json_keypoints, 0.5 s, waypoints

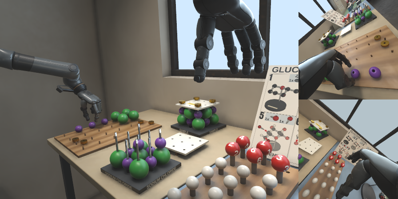R 502 -340 293, 0 0 -100, 100 0 0, 96, tips 17 -13 122, 29 106 123, 6 107 125, -18 107 121. L 519 384 58, 0 -1 -100, -53 85 -1, 21, tips 16 -20 123, 26 -73 125, 6 -44 74, -13 -40 67. Base. Camera 174 -570 329, 57 80 -20, 80 -59 -8
{"right": {"points": [502.1, -339.9, 412.6, 444.1, -339.9, 292.6, 560.1, -339.9, 292.6], "thumb": [16.8, -12.7, 121.9], "index": [29.1, 106.0, 123.5], "middle": [5.6, 107.0, 124.6], "ring": [-18.0, 106.8, 121.1]}, "left": {"points": [519.0, 385.1, 178.2, 508.5, 401.5, 58.0, 530.4, 366.6, 58.4], "thumb": [16.5, -20.3, 123.4], "index": [25.8, -72.6, 125.3], "middle": [5.6, -43.6, 74.4], "ring": [-13.1, -40.4, 66.5]}, "base": [0.0, 0.0, 0.000]}

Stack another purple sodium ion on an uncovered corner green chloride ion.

{"right": {"points": [501.9, -340.5, 412.5, 443.9, -340.5, 292.5, 559.9, -340.4, 292.5]}, "left": {"points": [518.7, 380.2, 164.1, 508.0, 396.5, 44.1, 528.6, 363.7, 44.1], "thumb": [16.5, -22.3, 123.4], "index": [24.8, -68.6, 124.3], "middle": [5.6, -44.3, 74.9], "ring": [-13.1, -40.4, 66.6]}, "base": [0.1, 0.0, 0.000]}
